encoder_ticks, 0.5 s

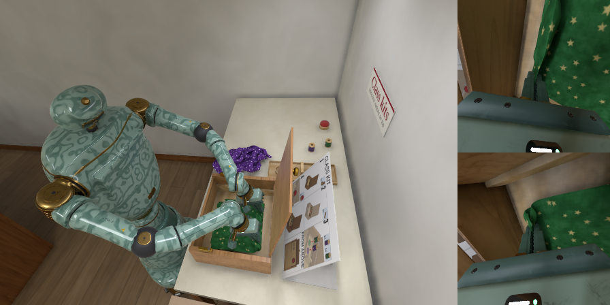R joints 76 9 -85 55 -146 72 119, 659 -72 40, 41 4 -91, -91 -6 -42, 3. L joints 77 8 -89 57 73 -76 -7, 647 64 39, 41 3 -91, -91 -7 -41, 3. Torso joints 326. Base. Camera 787 -461 959, -29 65 -70, 95 28 -14
2914,2155,1080,2673,383,2869,3399,3,2927,2139,1037,2695,2884,1181,1970,3,326,0,0,2048

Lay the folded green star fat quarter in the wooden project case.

2906,2145,1082,2651,381,2853,3398,1,2921,2131,1036,2674,2874,1199,1956,1,326,0,0,2048
